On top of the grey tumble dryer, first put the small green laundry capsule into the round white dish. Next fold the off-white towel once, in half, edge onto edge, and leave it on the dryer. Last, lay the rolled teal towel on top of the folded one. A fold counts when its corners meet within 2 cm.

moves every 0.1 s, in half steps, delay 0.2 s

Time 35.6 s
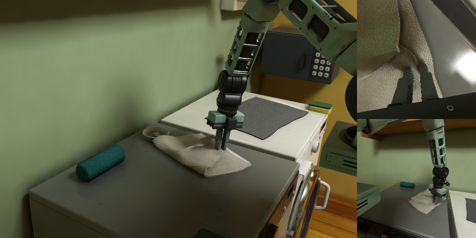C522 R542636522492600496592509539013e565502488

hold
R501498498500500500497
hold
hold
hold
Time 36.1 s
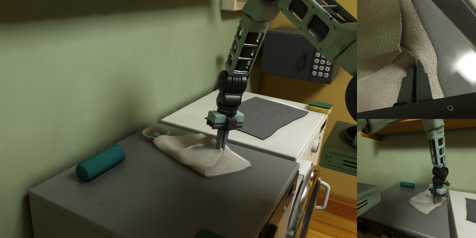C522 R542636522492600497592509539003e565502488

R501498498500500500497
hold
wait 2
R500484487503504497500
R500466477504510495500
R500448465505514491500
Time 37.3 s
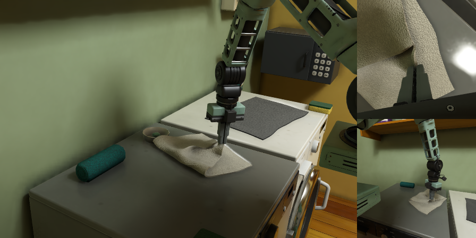C522 R542624511500600499597501523003e558490473

R508478446496532499500
R508480452496528499500
R506484464496522499500
R503488474498516499500
hold
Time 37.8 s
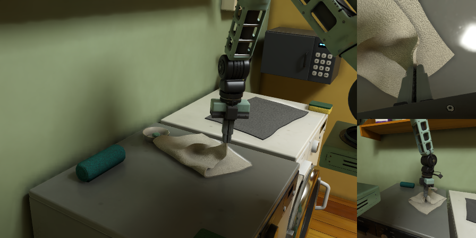C522 R544619500500600496600500499003e558484465

hold
hold
hold
hold
hold
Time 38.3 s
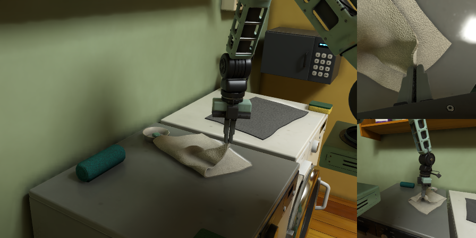C522 R544618498500600495600500495003e558484464

R521506498498506501500
R542516498498510501500
R561530497498512501500
R563538498498510499500
R555542497498508499500
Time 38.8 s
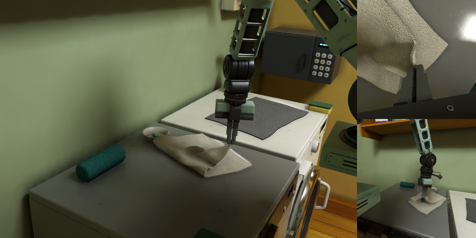C522 R549620498499600494600500491003e561485469

R540540497
R521524498
hold
hold
hold
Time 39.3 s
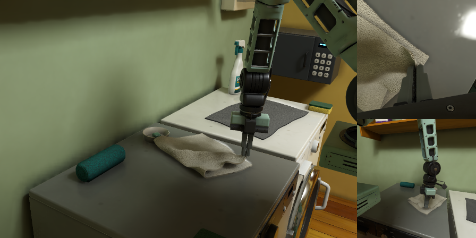C522 R559629499499600493599500487003e565489478

hold
R501510498
R502520499
R502526499
R502520501502500501527
R500512500
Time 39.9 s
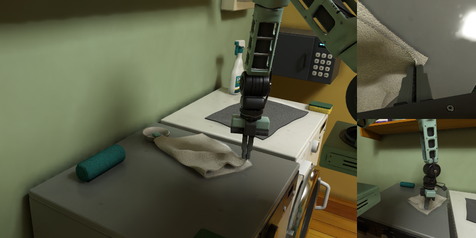C522 R559633499499600493599500487003e565492480

hold
hold
hold
hold
hold
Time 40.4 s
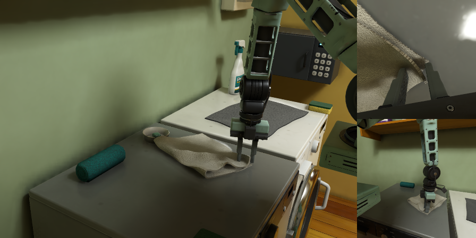C522 R559634499499600494599500487030e565493481

hold
R501474498
R497452503
R489438517500494500500
R481444530499486502500
R478460533499474502500
R481480530499466502500
R478492533501460504500e496508507
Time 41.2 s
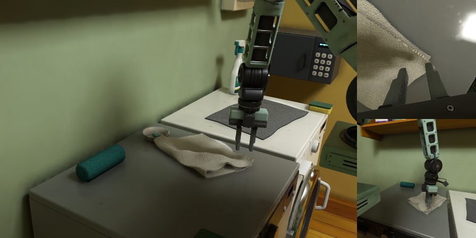C522 R556623503499600493600501493030e565486474

R474496540501458504516e496514513
R470496545501458504500
R467496547501458502500
R469496549501460504500
R467498549501460504500
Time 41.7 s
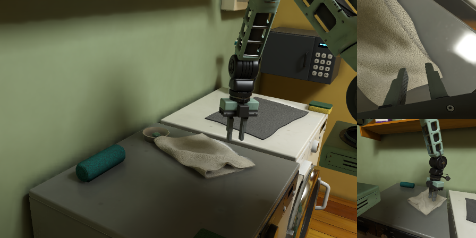C522 R549621514499600493595504531046e565489477

R469498549501460504500
R467496547501458504500
R469496547501458504500
R469496547501458504500
R469496549501458502500
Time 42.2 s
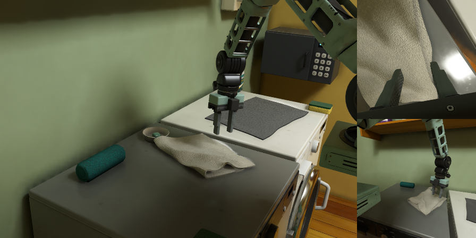C522 R542621526498600492581506559046e565495483

R469496549501458502500
R467496549503460505500
R469496547503460505500
R471496543501462504500
R472496538501466502500
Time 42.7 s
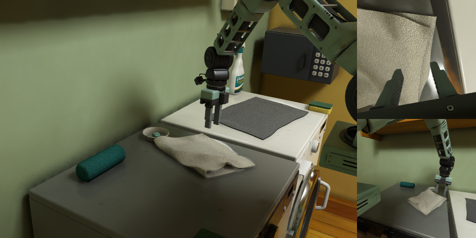C522 R533621539497600492552508585046e566504490

R481498530501476502500
R489498517501484502500
R496498507499492502500
R498496499
hold
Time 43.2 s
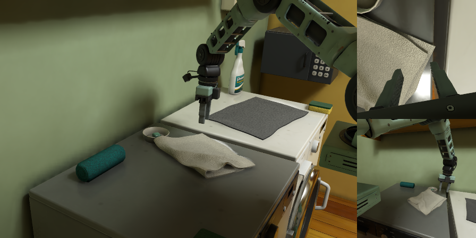C522 R528621546497600492534509594046e566510493

hold
R501514498
R502530499
R503546497
R503548497502502501500
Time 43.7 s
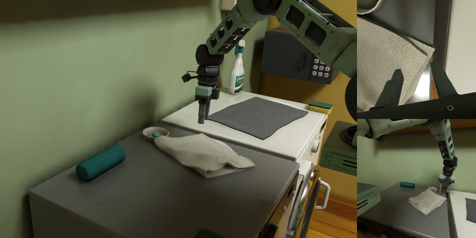C522 R528624546497600491534509594046e565512494

R503546497
R502534499
R502528499500500500500
R501522498
R501514496
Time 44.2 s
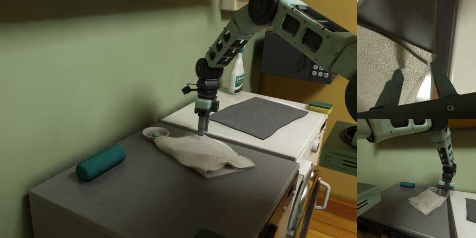C522 R529635546497600492534509593046e564518497

hold
hold
R501498498500500500493
hold
hold
hold
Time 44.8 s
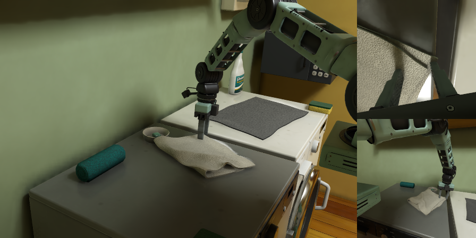C522 R529636546497600492534509593046e564520497

R501496496500500500493
hold
R501498498500500500497
R501498498
R501498496502500501493
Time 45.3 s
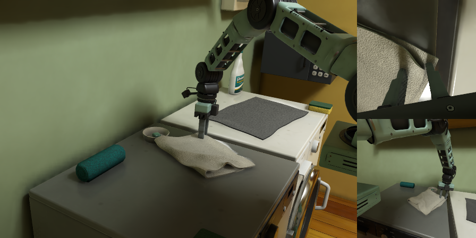C522 R529636546497600491534509593028e564520497

R498496491
R496498486500500500493
R495498482
R495498482
R496496486
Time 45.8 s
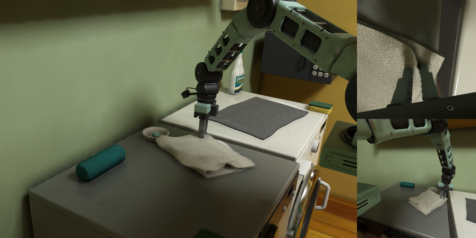C522 R528636544497600492534509593014e563519497

hold
R501498496
R502498499500500500494
hold
hold
R501498496
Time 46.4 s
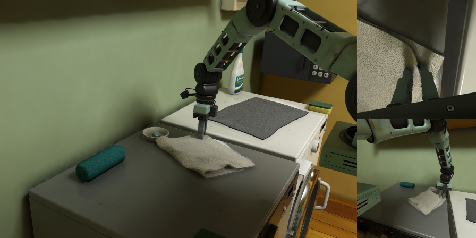C522 R528636543497600491534509593014e563518496

hold
R501498496502500501497
R501498498
hold
hold
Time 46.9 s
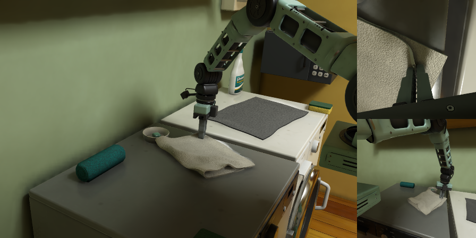C522 R528636543497600492534508594004e563518496

R501498498500500500497
hold
hold
R500478506493500502500
R497462516491500503500
R498466529491500503500
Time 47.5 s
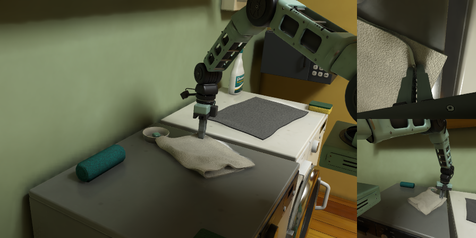C522 R527635543497600491534510594004e563518496

R495484532
R499496525
hold
hold
hold
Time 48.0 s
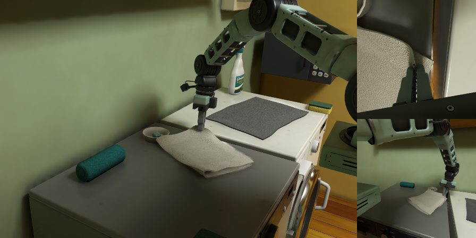C522 R527631550495599487534514593004e565522499

hold
R501504488498502501500
R502510480
R502512478495500503500
R501510482496500501530
R502506486
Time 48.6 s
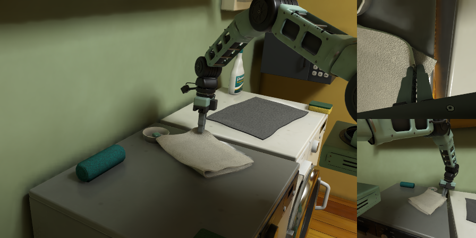C522 R527633547494599485534516593004e566522499

hold
hold
hold
hold
hold
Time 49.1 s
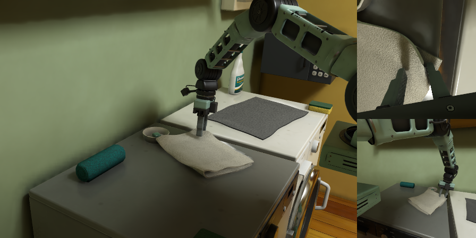C522 R527634546495599484534517592034e566522499

hold
R502474501
R504450501499500502500
R501422504493500504500
R499414504483500508500
R496422505481500507500
R499442502484500506500
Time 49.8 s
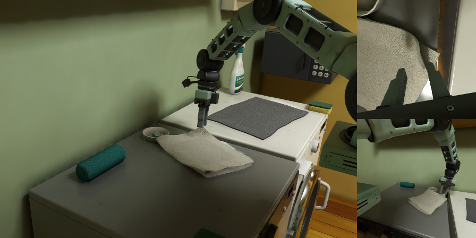C522 R527622547492597479534522591034e569517498

R498466499489500503500
hold
hold
hold
hold
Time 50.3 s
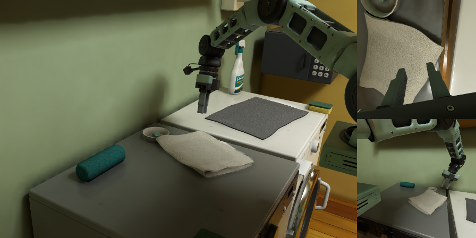C522 R527614547490595471533531589034e571517500

hold
R491498489500506500500
R478498477502514499500
R461496463504524495500
R449494454504532493500
R442496450502538492500
R439496447502540492540
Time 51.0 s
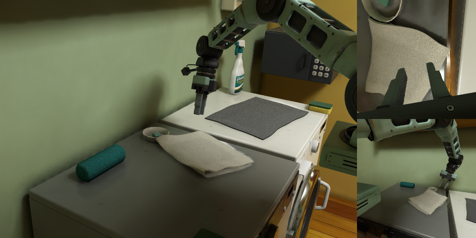C522 R521614543489596473544529585034e567513496

R439496447502540492540
R437496444504540493540
R439496445504540493540
R439496445502540492524
R439496447502540492500
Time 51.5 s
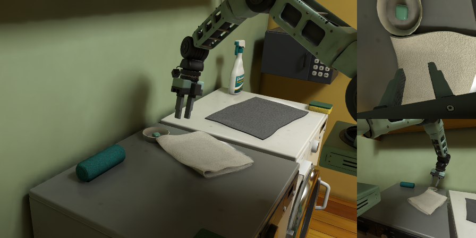C522 R505614529487597481574523563074e556507486

R441498447502540492500
R439496447504540493500
R441496447504540493500
R437496444504542493500
R439498445502542492500
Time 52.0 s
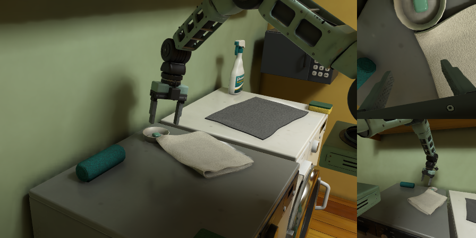C522 R489614516488598488592516535078e544505474

R439496445502540492500
R441496447502540492500
R441496445504540493500
R441498445504540493500
R441498445502540492500
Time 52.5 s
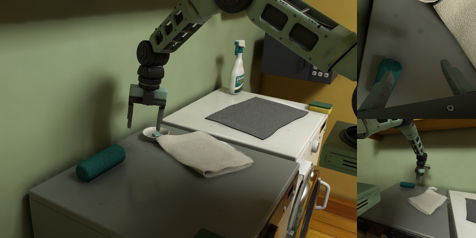C522 R476613504491599493599510504078e533507460

R441498447502540492500
R441498445502540492500
R441496445504540493500
R444498448504538493500
R450498452504534495500
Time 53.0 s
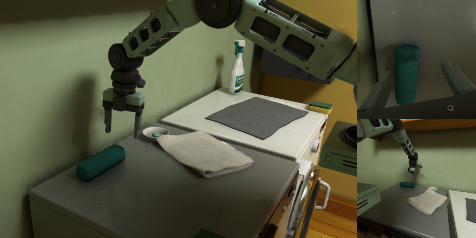C522 R461613491496600498595503470078e523514447

R463498464501526496500
R474496476501518496500
R489498488501510498500
hold
hold
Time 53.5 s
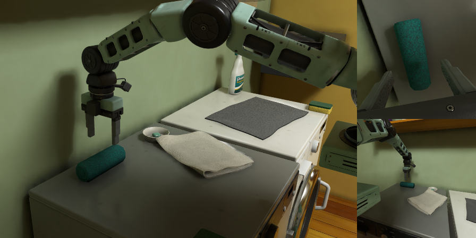C522 R451613482500600500586500449078e518522441

R501496498
hold
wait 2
R501498502
hold
hold
